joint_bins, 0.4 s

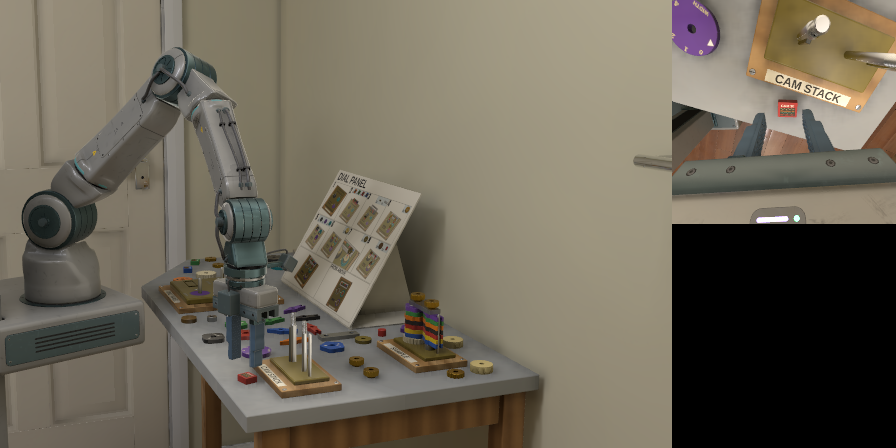R joints 55 41 -37 103 32 48 -111, 131 -504 44, 0 1 -100, 6 -100 -1, 43. Torso joints 443. Base. Camera -707 -1624 513, 67 72 -18, 74 -68 1

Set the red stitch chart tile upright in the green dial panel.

130 130 129 126 128 128 128 99 128 128 128 128
